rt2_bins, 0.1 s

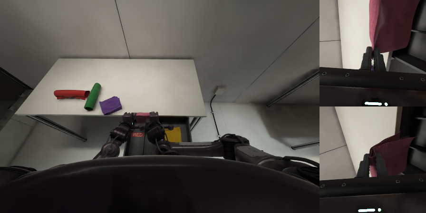R 450 44 1013, 82 13 -56, -57 0 -82, 13. L 448 163 1009, 81 -12 -57, -58 0 -82, 4. Base. Head 0 58. Camera 122 2 1640, 53 0 -85, 0 -100 0

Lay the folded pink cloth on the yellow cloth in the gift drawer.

0 126 118 131 128 130 129 236 125 119 131 128 128 128 245 128 128 128 128 128
